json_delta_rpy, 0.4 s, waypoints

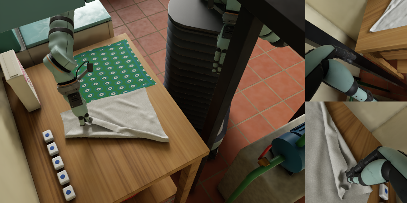R 539 -305 28, 0 0 -100, 79 62 0, 0, tips 12 36 105, 19 39 105, 3 39 106. L 276 51 145, 0 0 -100, -100 0 0, 81, tips 13 10 103, 18 -89 104, 3 -89 105. Camera 904 21 783, -54 -16 -83, -28 96 0

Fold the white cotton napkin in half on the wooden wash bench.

{"right": {"position": {"x": 11.5, "y": 5.0, "z": 19.0}, "rotation": {"roll": 0.3, "pitch": -0.4, "yaw": -1.9}, "thumb": {"thumb_x": 1.9, "thumb_y": 15.0, "thumb_z": -5.8}, "index": {"index_x": -1.6, "index_y": -6.6, "index_z": -2.9}, "middle": {"middle_x": 1.4, "middle_y": -5.8, "middle_z": -2.7}}, "left": {"position": {"x": 0.0, "y": 0.1, "z": 0.0}, "rotation": {"roll": -0.1, "pitch": 0.0, "yaw": 0.0}}}
